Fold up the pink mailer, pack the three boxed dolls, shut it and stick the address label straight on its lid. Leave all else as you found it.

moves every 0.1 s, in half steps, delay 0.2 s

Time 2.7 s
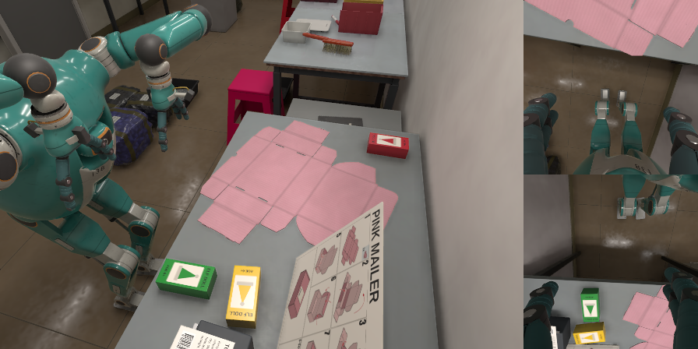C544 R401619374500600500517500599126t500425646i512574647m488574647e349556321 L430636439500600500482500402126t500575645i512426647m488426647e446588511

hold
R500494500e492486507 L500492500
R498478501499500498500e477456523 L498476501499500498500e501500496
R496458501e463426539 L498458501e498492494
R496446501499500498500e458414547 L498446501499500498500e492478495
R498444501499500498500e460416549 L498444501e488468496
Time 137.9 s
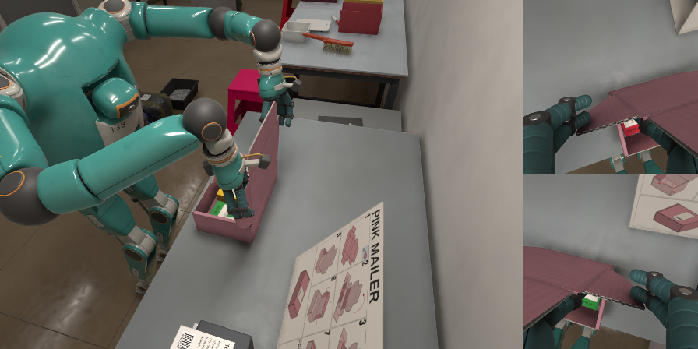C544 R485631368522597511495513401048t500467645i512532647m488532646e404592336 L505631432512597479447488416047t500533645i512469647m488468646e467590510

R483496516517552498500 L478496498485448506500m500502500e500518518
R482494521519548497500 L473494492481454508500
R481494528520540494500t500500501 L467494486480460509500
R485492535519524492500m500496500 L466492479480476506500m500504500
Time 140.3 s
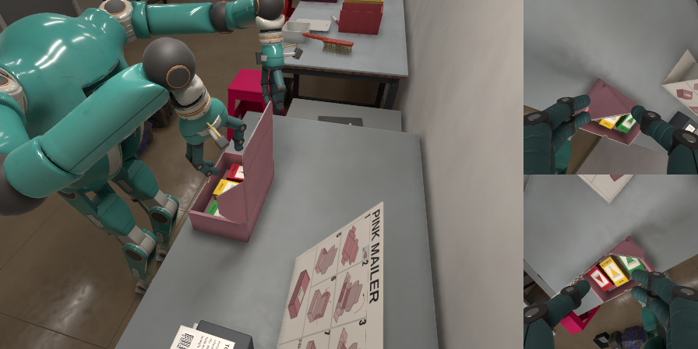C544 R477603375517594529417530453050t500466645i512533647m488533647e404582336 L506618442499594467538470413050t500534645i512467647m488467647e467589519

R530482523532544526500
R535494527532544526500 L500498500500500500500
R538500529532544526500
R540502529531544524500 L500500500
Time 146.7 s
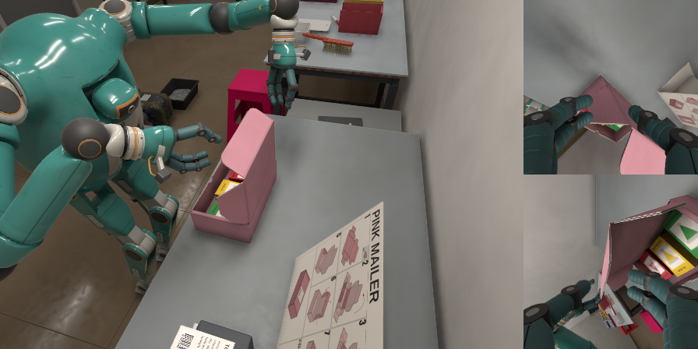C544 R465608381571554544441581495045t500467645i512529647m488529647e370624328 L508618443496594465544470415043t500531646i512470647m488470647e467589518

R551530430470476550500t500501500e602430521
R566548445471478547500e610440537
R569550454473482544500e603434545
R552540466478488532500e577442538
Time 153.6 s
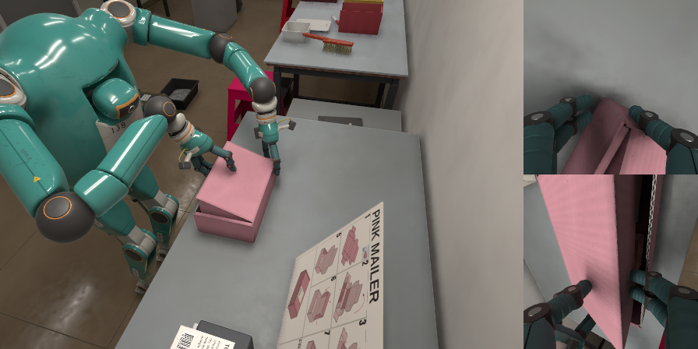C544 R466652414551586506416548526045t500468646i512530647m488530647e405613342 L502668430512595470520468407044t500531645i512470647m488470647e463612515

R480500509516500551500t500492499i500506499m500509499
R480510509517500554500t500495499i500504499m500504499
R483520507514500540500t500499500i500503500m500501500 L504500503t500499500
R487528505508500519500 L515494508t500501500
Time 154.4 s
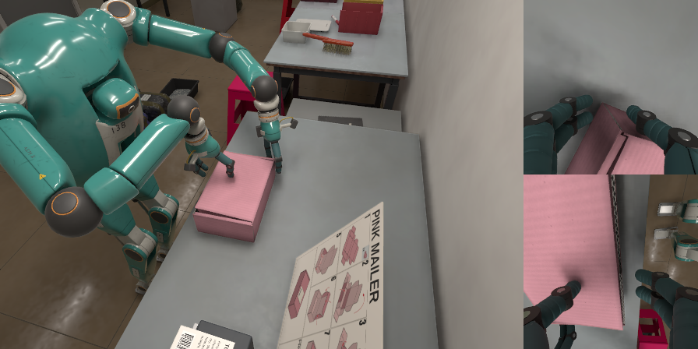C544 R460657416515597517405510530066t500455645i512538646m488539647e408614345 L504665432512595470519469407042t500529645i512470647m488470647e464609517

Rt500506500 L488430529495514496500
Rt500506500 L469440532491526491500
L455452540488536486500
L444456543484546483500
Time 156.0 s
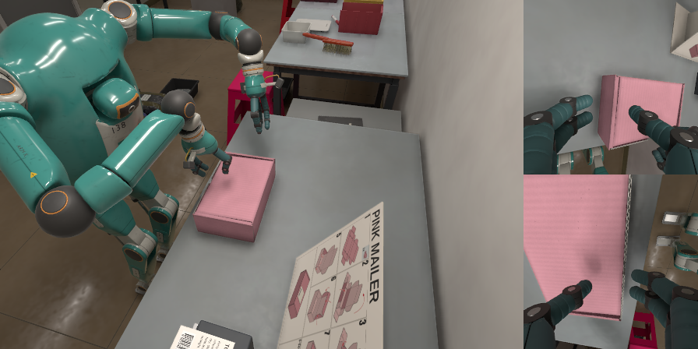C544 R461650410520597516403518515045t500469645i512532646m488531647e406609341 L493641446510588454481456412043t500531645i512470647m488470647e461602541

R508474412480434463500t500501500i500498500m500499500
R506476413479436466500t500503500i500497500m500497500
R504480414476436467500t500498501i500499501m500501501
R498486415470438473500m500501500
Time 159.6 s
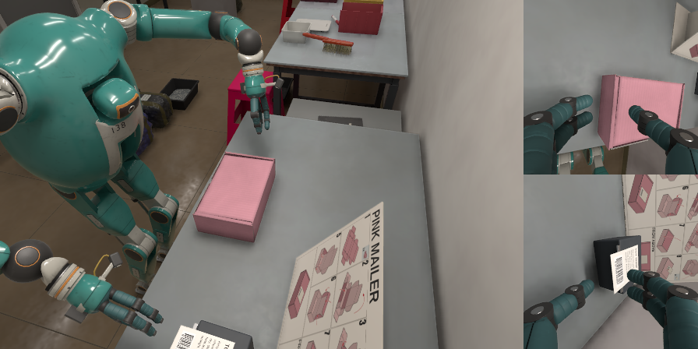C544 R439653310576560477556420478040t500471646i512528647m488528646e332578321 L493641445510588454481456412043t500531645i512470647m488470647e461602541

R498502492496496500500
hold
hold
hold
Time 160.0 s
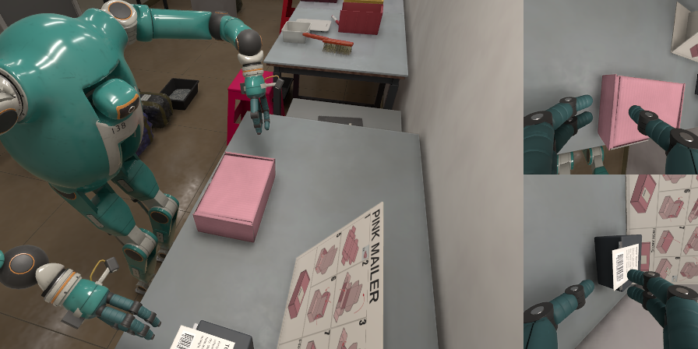C544 R439654308578559478557419484040t500471646i512528647m488528646e330580321 L493641445510588454481456412043t500531645i512470647m488470647e461603541

R513518495500504500500t500502500i500498500m500499500e508532494
R530532489500506500500t500506500i500494500m500495500e516562492 Le502502499
R539530488e521566493
R539520488500502500500t500506500i500494500m500495500e520554496
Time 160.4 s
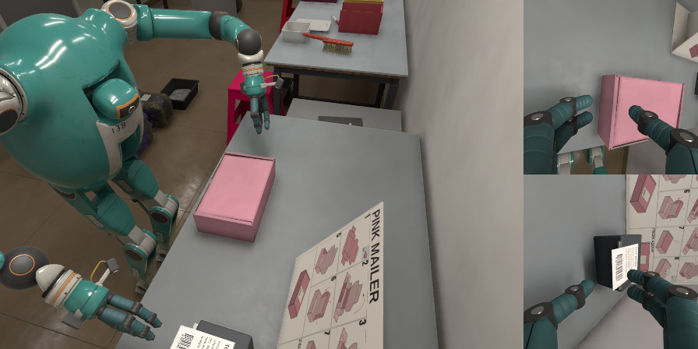C544 R441656308577559476556419483038t500472646i512527647m488527646e331587320 L493641446510588454481456412043t500531645i512470647m488470647e461603541

R537514489t500506500i500494500m500495500e521548498
R534504491t500506500i500494500m500495500e524536499
R520508494t500506500i500494500m500495500e515520499
Rt500506500i500494500m500495500
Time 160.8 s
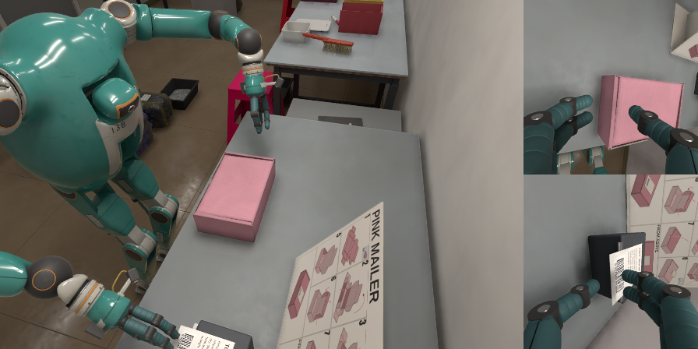C544 R449660305577559475556419482024t500480646i512520647m488521646e336597319 L493641445510588454481456412043t500531645i512470647m488470647e460603541

Rt500506500i500494500m500495500
Rt500506500i500494500m500495500
Rt500506500i500494500m500495500
Rt500506500i500494500m500495500
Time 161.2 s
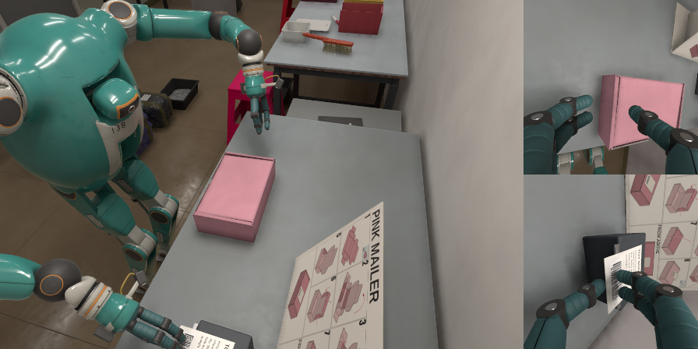C544 R451660305577559475556419482012t500486646i512514647m488516647e337598319 L493641445510588454481456412043t500531645i512470647m488470647e461603541

Rt500505500i500494500m500495500
Rt500500499i500499499m500495500
Rm500495500
Rt500503499i500496499m500497500
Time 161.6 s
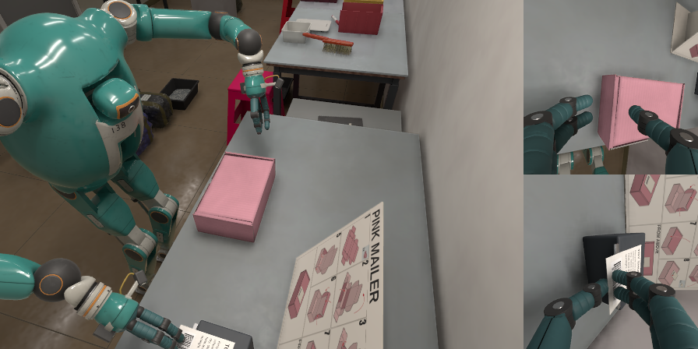C544 R451660305577559475556419482001t500491647i512509648m488510647e337597319 L493641445510588454481456412043t500531645i512470647m488470647e461603541

Rt500507498i500494498m500499499
Rt500509497i500494498m500498498
Rt500508497
Rt500506498
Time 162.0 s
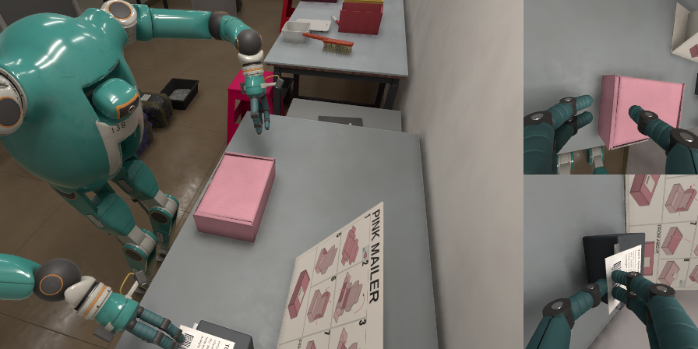C544 R451660305577559475556419482001t500490646i512509648m488508647e337598319 L493641445510588454481456412043t500531645i512470647m488470647e461603541

Rm500496499
Re495518503
R500502500e488538507
Re485548510
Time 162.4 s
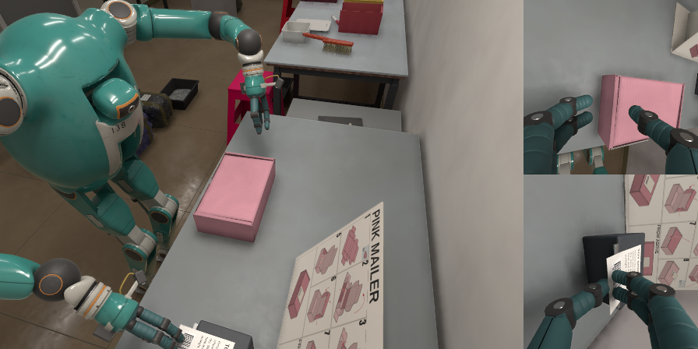C544 R451660305577559475556419482000t500492646i512509647m488509647e337598319 L493641445510588454481456412043t500531645i512470647m488470647e461603541

R500502500e484552513
R500500500e487552514 L501498497t500498500i500503500m500503500
R494486501e486522508 L490502464500510509500t500495500i500506500m500505500
R488456504e486478499 L480498420500522518500m500505500
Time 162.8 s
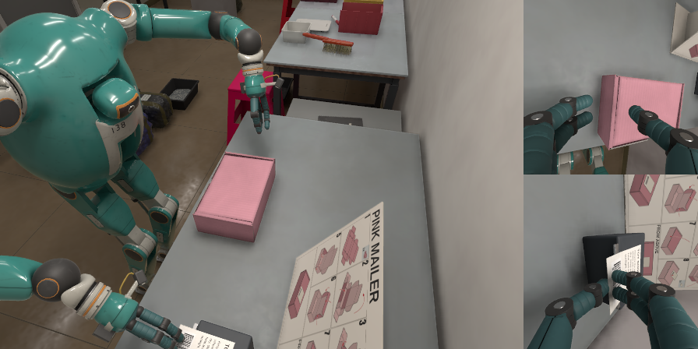C544 R451660305577558475556419482000t500492646i512509647m488509647e333610322 L493641445510588454481456412043t500531645i512470647m488470647e461603541

R482440505e483448493 L472496395501528522500t500495500i500506500m500505500
R482432505502500499500e478438493 L469498394501528522500t500496500i500506500m500505500
R482428509e478436496 L478500428501520515500t500496500i500506500m500505500
R482420514m500496498 Lt500496500i500506500m500505500
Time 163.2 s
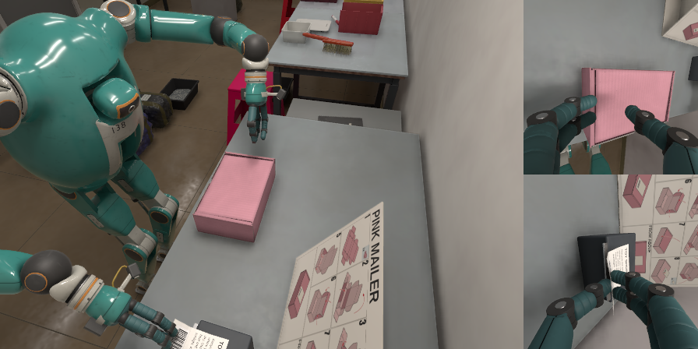C544 R449652305577559475556419482000t500494646i512507647m488508647e330605322 L489640431494588454474454415033t500526645i512476647m488475647e464603526

R490434532501500502500 L500500500t500496500i500506500m500505500
R502454555500498504500 L499502503498500501500t500496500i500506500m500505500
R519472574501498506500 Lt500496500i500506500m500505500
R529488589503500505500e544504490 L502500499t500496501i500506500m500505500
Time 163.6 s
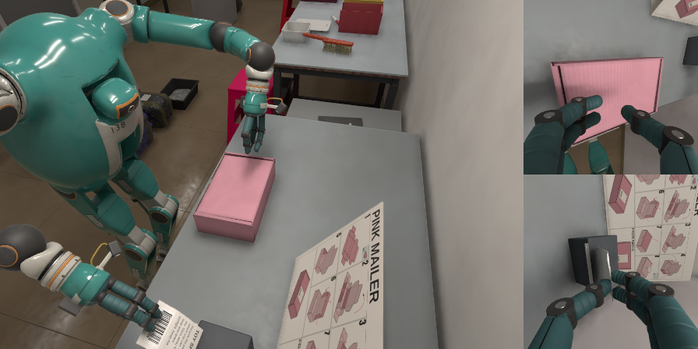C544 R445637309577559476556419481000t500494646i512507647m488508646e326592321 L486640422484588455470452417022t500521645i512483647m488481647e465603515

R535496599503500505500e560534489 Lt500496501i500506500m500505500
R537498605502498508500e578552490 Lt500495500i500506500m500506500
R539498608503498510500e595564495 Lt500494500i500506500m500506500
R539496613504498507500 Lt500494500m500506500
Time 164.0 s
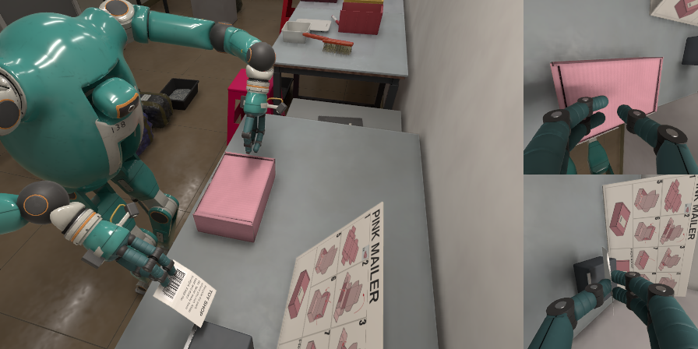C544 R450633327574563477560422481000t500494646i512507647m488508646e335593319 L486640422484588455470452418011t500516646i512490647m488487647e465603516

R541494616504498507500 Lt500494500m500506500
R540498614503498510500 Lm500502499
R540496614502498508500 Lt500493497i500505498m500505498
R541496616502498508500e631542550 Lt500486493i500511495m500511495
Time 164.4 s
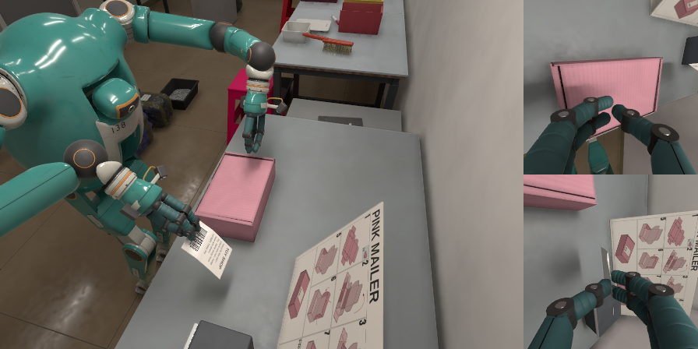C544 R458633352571568479565426480000t500494646i512507647m488508646e358607320 L486640422484588455470452418000t500509646i512495647m488494647e465603516

R540496614503498510500e629534563 Lt500479487i500517490m500517491
R540496617505498509500e621500562 Lt500484491i500513493m500513494
R539496615504498507500e613458555 Lt500492496i500508497m500507497
R539494613502498508500e607430556 Lt500499499i500502499m500501499
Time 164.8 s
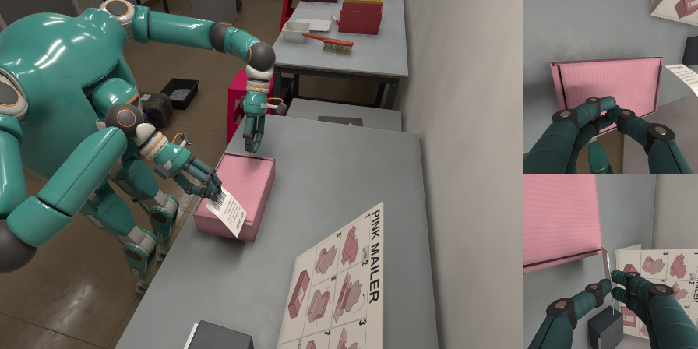C544 R467632377566573481570431480000t500494646i512507647m488508646e387616331 L486640422484588455470452418000t500503644i512498646m488498645e465603516

R531496592e583436549 Lt500502500i500499500m500499500
R516496548502498504500e538464525 Lm500499500
hold
hold
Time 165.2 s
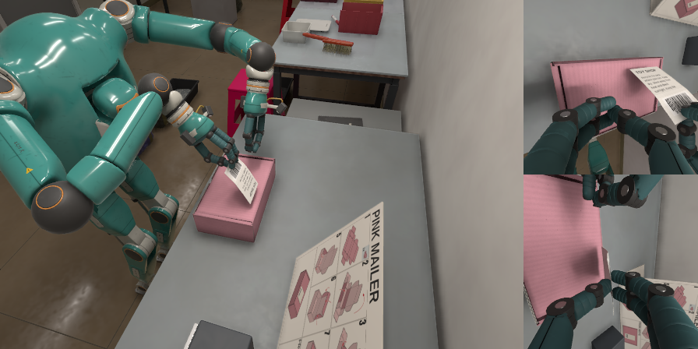C544 R475631400563576483573435480000t500494646i512507647m488508646e409604343 L486640422484588455470452418000t500505644i512498646m488497645e465603516

hold
hold
hold
L501500502
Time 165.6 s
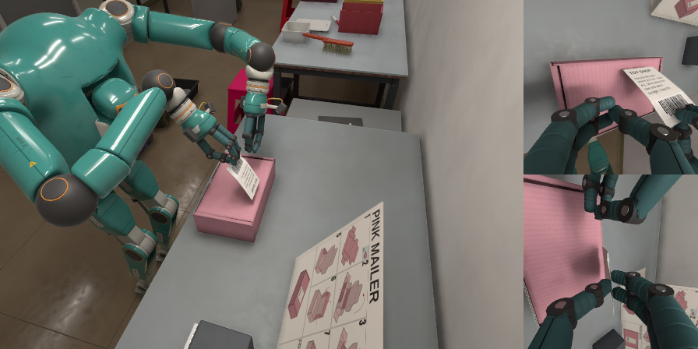C544 R475632402562577484574436480000t500494646i512507647m488508646e410603344 L486640422484588455470452418000t500506644i512497646m488497645e465603516

hold
hold
R495516503502500499500
R490532503504498498500
R492536502 Lm500501500
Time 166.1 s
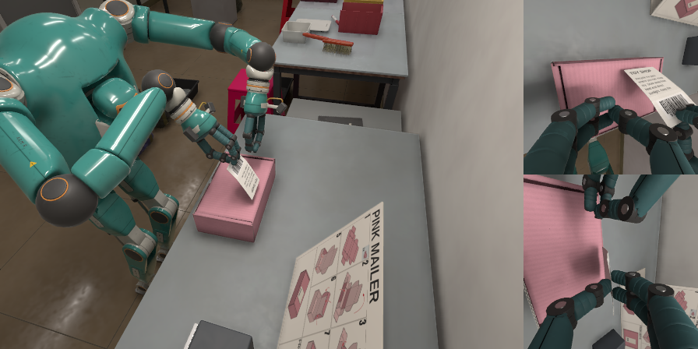C544 R475632402562577484574436480000t500494646i512507647m488508646e410604344 L486640422484588455470452418000t500506644i512497646m488497645e465603516

R494530501 L501502497i500501500
R487526505501500502500 L500508487
R477526508501500506500i500495498m500498499 L496518471t500499500
R474528507503500510500 L492530447
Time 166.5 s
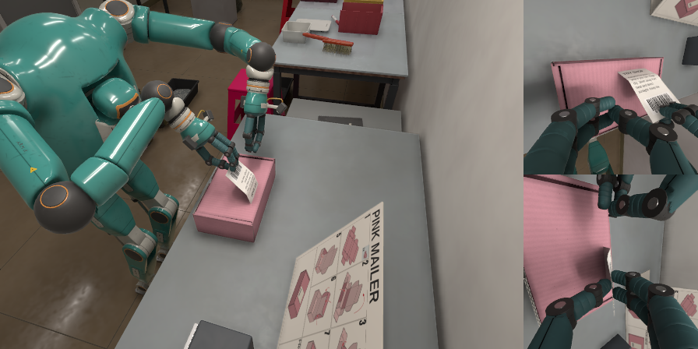C544 R473639402563577486574436480000t500493646i512507647m488508646e408608343 L486641422484588455470452418000t500506644i512497646m488497646e465603515

R478530505503500514500 L490540430
R484532504505500518500i500496499 L490542430502500499500
R488532502507500521500 L492538443
R490534503508500528500 L492536459
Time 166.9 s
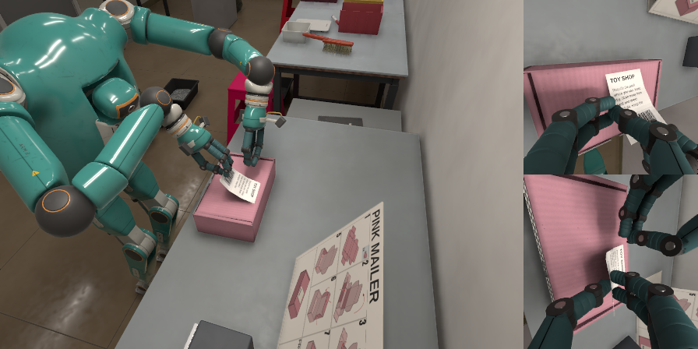C544 R468644404557581487578441479000t500493646i512506647m488508646e407610343 L484647412483587455470452418000t500506644i512497646m488497646e465605506

R495534503508500528500 L491538471t500499500
R497520504505500518500 L492538477
L494534480
L496522488
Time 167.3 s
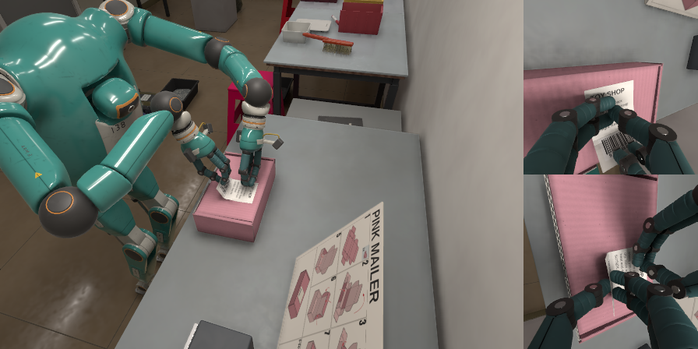C544 R466653404540591491588460476000t500493646i512506647m488508646e408612344 L482656401483588455470452417000t500505644i512497646m488497646e462609495

R501500502 L496520497
hold
Lt500498499
Rt500504498 Lt500498499
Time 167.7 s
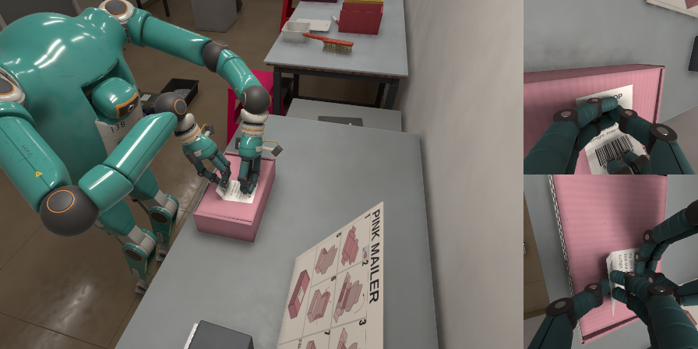C544 R465653404538592491589461476000t500493646i512507647m488508646e407611344 L482657399484588455470452418000t500507645i512500644m488500644e461609494

R504498500t500501500i500499500m500499500 L496518497t500498499i500497502m500497502
R508496498t500499500i500501500m500501500 L496520497t500498499i500496502
R508496498t500498500i500502500m500502500
Rt500496500i500504500m500504500 Lt500499499
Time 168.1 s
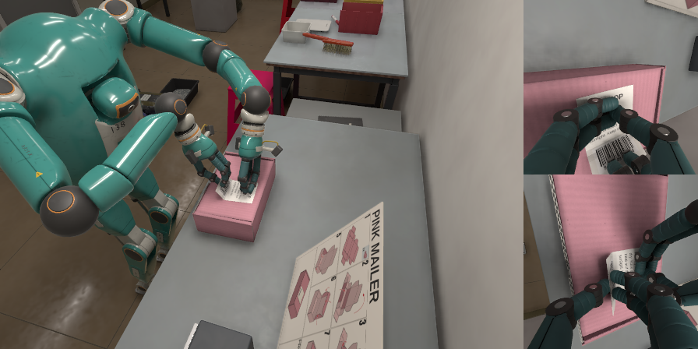C544 R465653404538592492589461476000t500493646i512507647m488508646e408612344 L482657399484588454470452418000t500507645i512501644m488500644e461609494

R504498500t500495500i500505500m500505500 Lm500496502
Rt500490499i500508499m500507500
R500498500t500491499m500504500 Li500495502
Rt500493499i500504500
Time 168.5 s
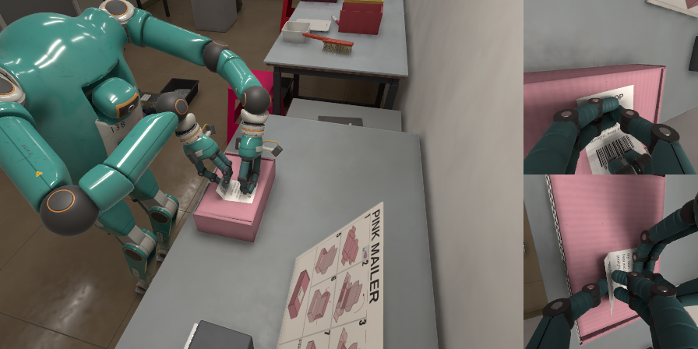C544 R466653404538592492589461476004t500489646i512510647m488512646e408611344 L482658399484588454470452418000t500508644i512501644m488501644e461609494

R498496501
hold
R496496502t500500499 Lt500499500i500495503
hold
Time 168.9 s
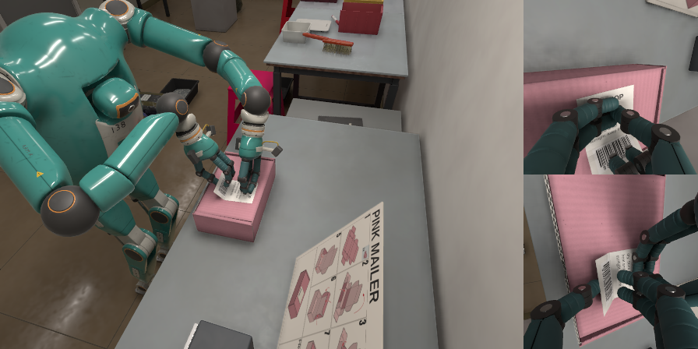C544 R466653404538592492589461476018t500480645i512516647m488515646e408611344 L482658399484588455470452418000t500508644i512501643m488501643e461609494

R496496502t500501500
Rt500502500 Lm500495503
R496496500i500499500 Li500494503
Rt500502500
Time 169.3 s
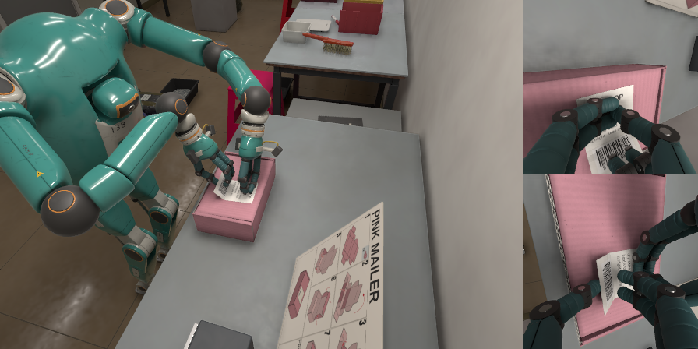C544 R466653404539592491589461476018t500480645i512516647m488515646e408611344 L482658399484588455470452418000t500508644i512501643m488501643e461609494

Rt500502500
hold
hold
hold
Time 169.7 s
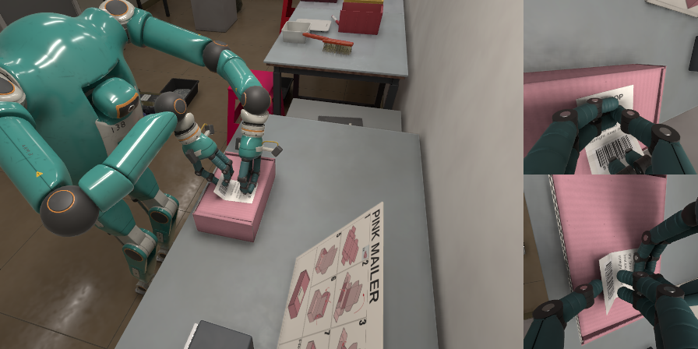C544 R465653405539592492589461476015t500483646i512515647m488515646e408611344 L482658399484588454470452418000t500508644i512501643m488501643e461609494

Rt500501499 Lt500500499
R500500500
hold
R497500499 Lt500499500m500494502
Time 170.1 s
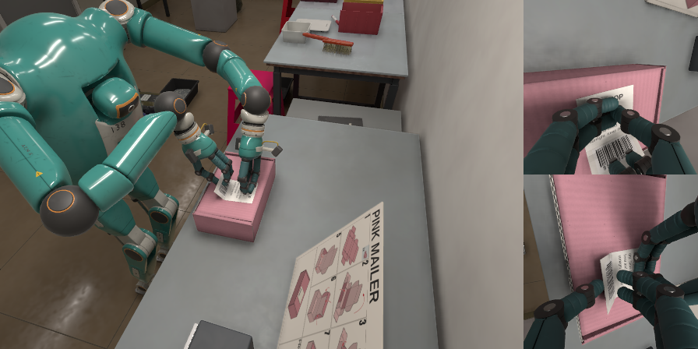C544 R465652405539592492589461476014t500484645i512515647m488515646e408611344 L482658399484588454470452418000t500508644i512501643m488501643e461609494

R499500498t500499501
hold
hold
Li500493503
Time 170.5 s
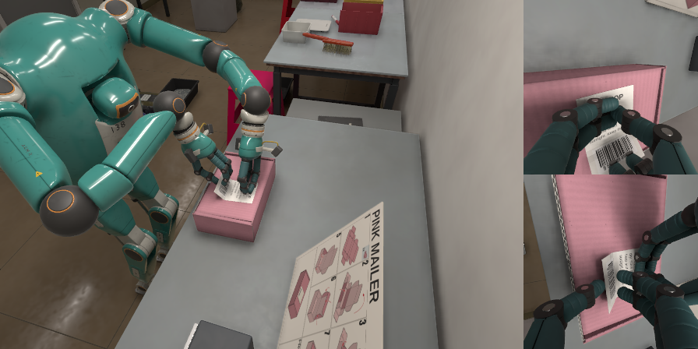C544 R465652405539592492589461476014t500484645i512515647m488515646e408611344 L482658399484588454470452418000t500509644i512501643m488500643e461609494

hold
R501502497 Lt500500501
Lt500501500m500495503
hold
hold
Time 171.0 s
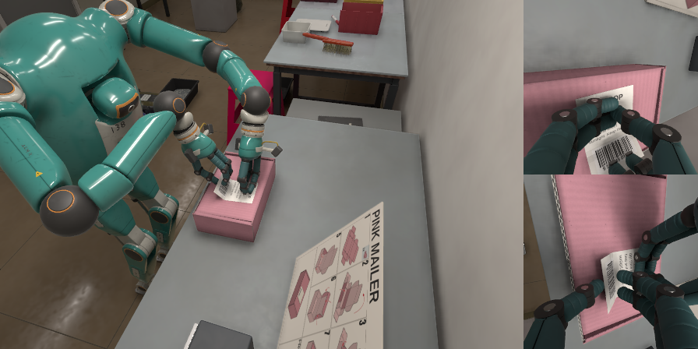C544 R465652405539592492589461476015t500483646i512515647m488515646e408611344 L482658399484588454470452418000t500508644i512501643m488500643e461609494

R484502491499500498500
R469502480498500492500
R469504455492500481500e452508460 L496514497
R480506436490500473500 L496512497
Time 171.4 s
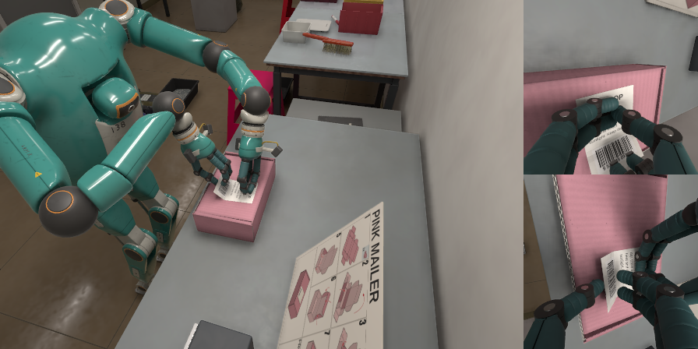C544 R464652404539592491588460476015t500483646i512515647m488515646e407611343 L482658399484588454470452418000t500509643i512501643m488501643e461609494

R490512435492500477500 L497506499
R498518449495500487500 L496500500
R502528470497500495500 L486496503t500500501
R502530487 L472496508
